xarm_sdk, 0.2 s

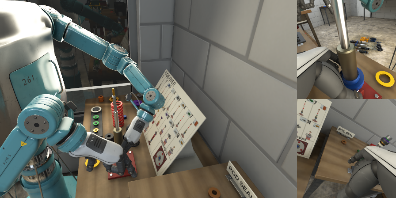R 439 -220 920, 0 14 -99, 100 -4 0, 72, tips 15 -12 123, 16 105 124, 6 44 74. L 405 -19 799, -53 0 -85, -1 100 1, 45, tips 16 -6 125, 15 -88 125, 6 -43 70. Base. Camera 573 -535 1329, -10 85 -51, 99 12 0
right.set_servo_cartesian([439.3, -220.3, 919.9, -179.9, -7.9, 87.4])
right.set_gripper_position(638)
right.move_thumb(15.1, -12.3, 123.0)
right.move_index(15.6, 105.5, 123.8)
right.move_middle(6.1, 44.0, 74.0)
left.set_servo_cartesian([405.0, -18.9, 799.1, 179.5, -31.7, -179.3])
left.set_gripper_position(396)
left.move_thumb(15.8, -6.1, 124.7)
left.move_index(15.5, -88.1, 125.5)
left.move_middle(6.5, -43.5, 70.3)
base.move(0.0, 0.0, 0.0)

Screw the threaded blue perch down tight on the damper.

right.set_servo_cartesian([439.1, -220.3, 920.1, -179.9, -7.9, 87.4])
right.set_gripper_position(634)
right.move_thumb(15.0, -12.0, 123.1)
right.move_index(15.8, 105.6, 124.2)
right.move_middle(6.1, 44.0, 73.8)
left.set_servo_cartesian([403.7, -17.8, 800.4, 179.8, -31.8, -161.8])
left.set_gripper_position(398)
left.move_thumb(15.8, -5.1, 124.6)
left.move_index(14.8, -87.8, 125.5)
left.move_middle(6.5, -43.5, 73.2)
base.move(-0.1, 0.0, 0.0)
